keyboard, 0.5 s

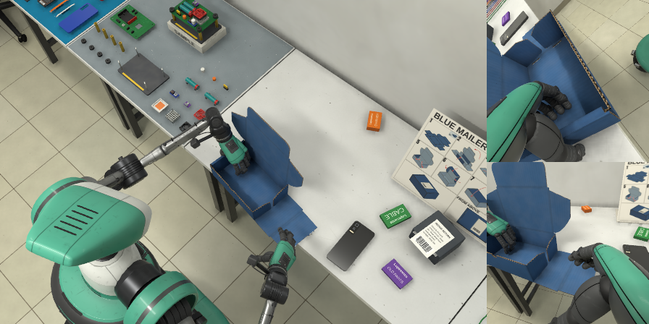R -36 1579 580, -41 74 53, 71 -11 70, 96, tips 15 -12 123, 21 105 124, 4 106 125, -13 107 121, -28 104 103. L -163 1677 917, -10 99 11, -66 -15 73, 57, tips 15 -10 124, 21 -81 125, 4 -81 125, -13 -78 122, -27 -79 110. Base. Camera 1699, -6 87 48, 100 7 0

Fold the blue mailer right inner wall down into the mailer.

R> d11 f9 s40 k2 e4 j1 L> x1
